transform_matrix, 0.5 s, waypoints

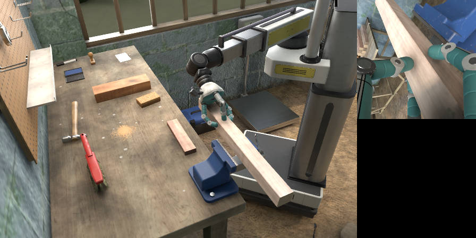R 205 710 1061, -62 60 -51, 37 -35 -86, 33, tips 0 -13 139, 28 9 145, -29 10 145. Camera -3 1488 1688, 35 -71 -61, -92 -40 -7
matrix: 0.696 0.368 -0.617 0.205 0.718 -0.353 0.600 0.710 0.003 -0.860 -0.510 1.061; gripper: 0.033; thumb: 0.000 -0.013 0.139; index: 0.028 0.009 0.145; middle: -0.029 0.010 0.145

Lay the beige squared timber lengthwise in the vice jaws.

matrix: 0.696 0.357 -0.623 0.205 0.718 -0.342 0.606 0.709 0.003 -0.869 -0.495 1.030; gripper: 0.018; thumb: 0.000 -0.013 0.140; index: -0.011 0.000 0.123; middle: 0.012 0.000 0.122
